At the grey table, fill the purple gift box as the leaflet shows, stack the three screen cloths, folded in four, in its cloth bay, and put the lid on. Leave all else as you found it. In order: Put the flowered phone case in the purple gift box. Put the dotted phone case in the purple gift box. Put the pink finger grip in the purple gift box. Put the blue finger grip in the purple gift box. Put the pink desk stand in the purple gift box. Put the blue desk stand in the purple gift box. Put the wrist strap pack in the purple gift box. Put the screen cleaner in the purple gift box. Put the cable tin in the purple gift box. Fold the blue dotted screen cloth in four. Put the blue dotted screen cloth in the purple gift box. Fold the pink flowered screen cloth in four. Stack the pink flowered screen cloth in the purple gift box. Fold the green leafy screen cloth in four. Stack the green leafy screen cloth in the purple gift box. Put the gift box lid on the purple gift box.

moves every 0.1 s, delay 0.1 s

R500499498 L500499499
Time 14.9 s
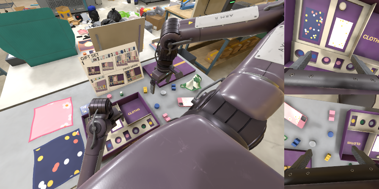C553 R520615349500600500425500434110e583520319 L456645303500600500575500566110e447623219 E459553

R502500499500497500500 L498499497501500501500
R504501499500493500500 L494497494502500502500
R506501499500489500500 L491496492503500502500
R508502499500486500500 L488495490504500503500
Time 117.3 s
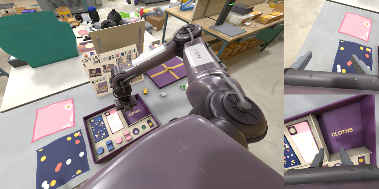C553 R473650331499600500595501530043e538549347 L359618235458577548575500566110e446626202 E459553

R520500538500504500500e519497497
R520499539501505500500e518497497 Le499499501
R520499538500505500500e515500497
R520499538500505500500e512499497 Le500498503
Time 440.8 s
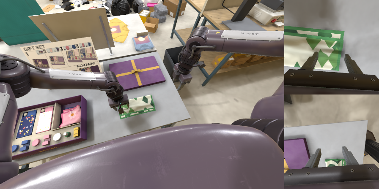C560 R547635345500600500526500403059e602539303 L461669320502600501404502473073e408553292 E486560

L500503499
L499502499
L499502498
L499502499
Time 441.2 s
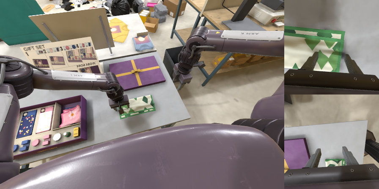C560 R547635344500600500526500403059e602539303 L461671320502600500404502473073e409554292 E486560

hold
L500500499
L500501498
L500501499500500500494
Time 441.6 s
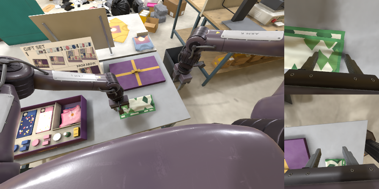C560 R547635345500600500526500403059e602539303 L461672320502600501404502473073e409555292 E486560

L499501499
hold
L499501499
L499502499
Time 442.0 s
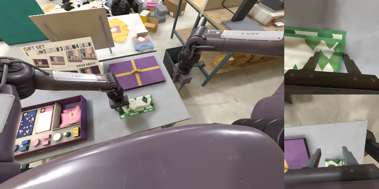C560 R547635345500600500526500403059e602539303 L461672321502600501404503473067e409555292 E486560

hold
L500502499500500500495
L501502499
L502502499500500500493
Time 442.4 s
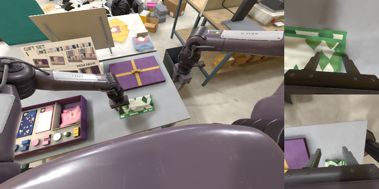C560 R547635345500600500526500403059e601539303 L461672321502600501404502473062e409555292 E486560

L503501499
L502502499500500499495
L503502499
L502502499500500500495
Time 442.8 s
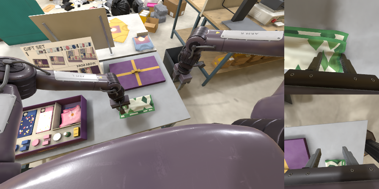C560 R547635345500600500526500403059e601539303 L463672321503600501404503473051e409555292 E486560

L503502500
L503502500500500499495
L504502499
L503502499501500499494
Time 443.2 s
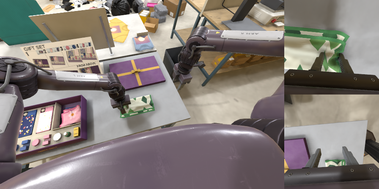C560 R547635345500600500526500403059e602539303 L464672322503600501404504473041e410556293 E486560

L504502499
L503502499500500499494
L505502500
L504502500
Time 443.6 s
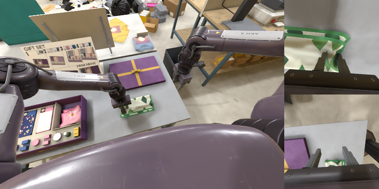C560 R547635345500600500526500403059e602539303 L465672322504600501404504473030e411556293 E486560

L504502500
hold
L502502499
hold
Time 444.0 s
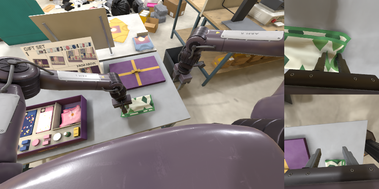C560 R547635345500600500526500403059e602539303 L466672322504600501404504473030e411556293 E486560

hold
L501501498500501499495
L500500498500501500490
L499500498
L498499498500500501490
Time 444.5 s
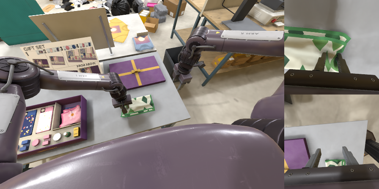C560 R547635345500600500526500403059e602539303 L466672322504600501404504474030e411556293 E486560

L498498498
L498498498500500501490
L498498498
L498498499500500501497
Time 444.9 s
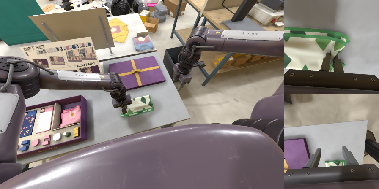C560 R547635345500600500526500403059e602539303 L465672322503600501403503474009e411556293 E486560

L497498499
L498498499500500501500
L497498498
L498498498500500501500
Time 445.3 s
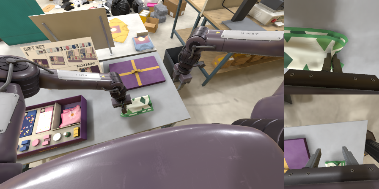C560 R547635345500600500526500403059e602539303 L465671321501600501403502474004e412555293 E486560

L498498499
hold
hold
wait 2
L501496499
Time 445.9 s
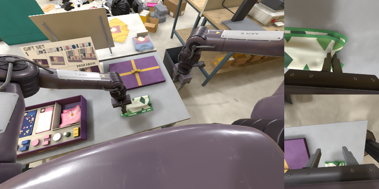C560 R547635344500600500526500403059e602539303 L464671321501600501403501474004e412555293 E486560

L503491499
L504488499
L505486499
L507486500
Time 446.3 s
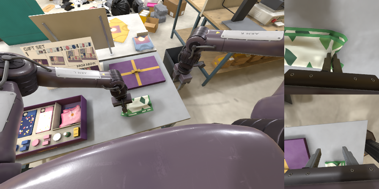C560 R547635344500600500526500403059e602539303 L466667321501600501403501474004e412553293 E486560

L509487501
L510489501
L513490502
L514492503
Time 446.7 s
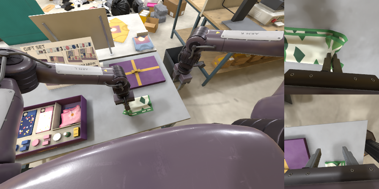C560 R547635345500600500526500403059e602539303 L469662322501600501403501474004e414551294 E486560

L514493503
L515494503
L515495503
L515497503
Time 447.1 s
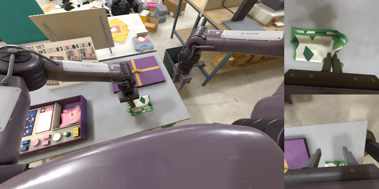C560 R547635344500600500526500403059e601539303 L477659324501600501403501474004e419550296 E486560

L515499502
L515501502
L516503503
L516504503
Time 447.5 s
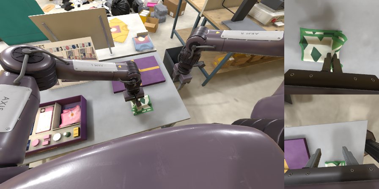C560 R547635344500600500526500403059e601539303 L483659326501600501403501474004e425551297 E486560

L515504503
L514505503
L513507503
L511507502
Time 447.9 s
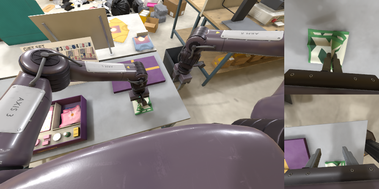C560 R547635344500600500526500403059e601539303 L490661328501600500403501474004e432554298 E486560

L510507501
L507505501
L505503500
L502502499
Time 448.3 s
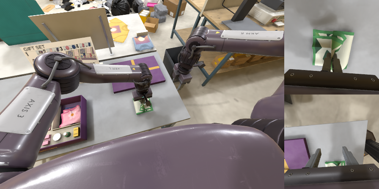C560 R547635344500600500526500403059e601539303 L495664329501600501403501474004e438557298 E486560

hold
hold
hold
L500500499500500500510
L501502500500500500520
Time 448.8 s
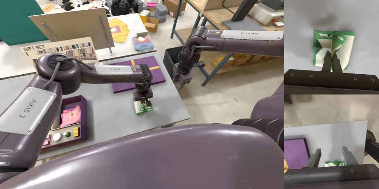C560 R547635344500600500526500403059e601539303 L496665329501600501403501474004e439558298 E486560

L502503499
L503502499
Le502507499
Le497514498
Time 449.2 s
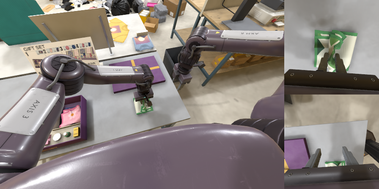C560 R547635344500600500526500403059e601539303 L497666330501600500403501474024e440559298 E486560

Le495518497
L499500499e497519496
L501502500e503514497
L504503500e507507498
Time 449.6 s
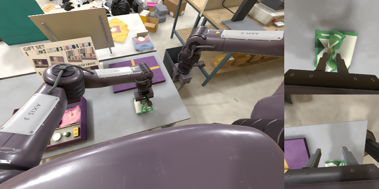C560 R547635344500600500526500403059e601539303 L497666330501600500403501474024e438565297 E486560

L507502500
L508501501
L508501501
L508500501
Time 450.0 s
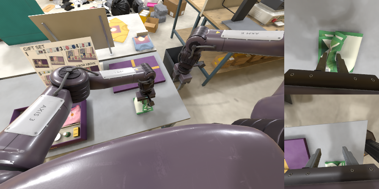C560 R547635344500600500526500403059e601539303 L500667331501600500403501474024e441567296 E486560

L509499501
L509499501
L509499501
L509499501
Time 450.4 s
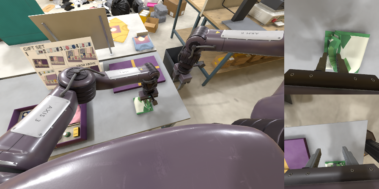C560 R547635344500600500526500403059e601539303 L505668332501600500403501474024e446568296 E486560

L508498501
L507496501500500500504
L505492500
L503488499500500500508
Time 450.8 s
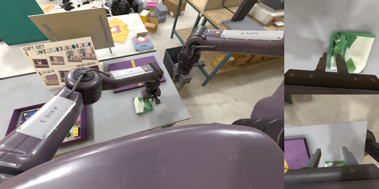C560 R547635344500600500526500403059e601539303 L508667333500600500403500474024e451568295 E486560

L499485498
L495483498500500500511
L490482497e485495502
L485483495
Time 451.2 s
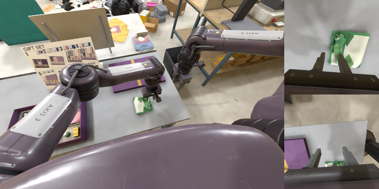C560 R546635344500600500526500403059e601539303 L508661333500600500403500474035e449564296 E486560

L480487493
L478491493
L484495494
L493498497
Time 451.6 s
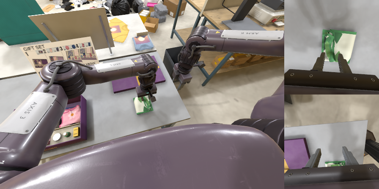C560 R547635344500600500526500403059e601539303 L500655331500600500403500474035e439563297 E486560

hold
hold
L494500496501500499500
L486501494501500498500
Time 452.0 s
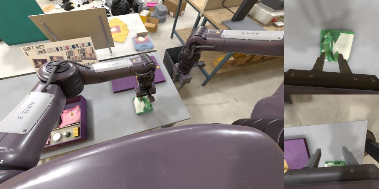C560 R547635344500600500526500403059e601539303 L499655330500600500403500474035e437562297 E486560

L479502493501500497500
L476503492501500496500
L477508491501500496500
L480513492500500497500
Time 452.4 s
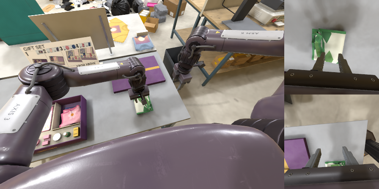C560 R547635344500600500526500403059e601539303 L490657327505600502404506474035e425563296 E486560

L486519494500500498500
L492521497
L495518498
L498512499
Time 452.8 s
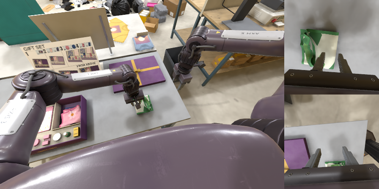C560 R547635345500600500526500403059e602539303 L485665326508600502404508474035e418567293 E486560

L499506498
L499501498
hold
hold
L500501499
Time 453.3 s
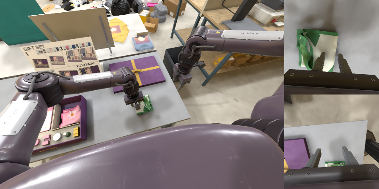C560 R547635344500600500526500403059e601539303 L485668326508600502404508474035e418569293 E486560

L500505499
L500505499
L500503499
L499502499
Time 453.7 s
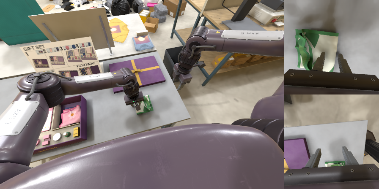C560 R547635344500600500526500403059e601539303 L485669326508600502404508474035e419570293 E486560

hold
hold
L500500499
L500501499
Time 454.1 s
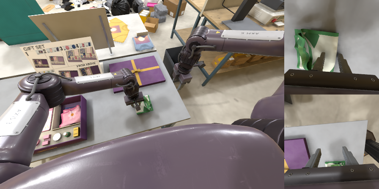C560 R547635344500600500526500403059e601539303 L485670326508600502404508474035e419570293 E486560

hold
L500501499500500499495
hold
L501500499501500500491
